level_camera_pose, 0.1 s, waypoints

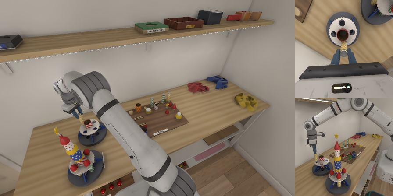R -441 609 527, 0 100 0, -36 0 -93, 23. Camera 1586, 0 66 75, 100 0 0
R390652382500600500464500407023

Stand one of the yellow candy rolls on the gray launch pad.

R390653382500600500464500407018
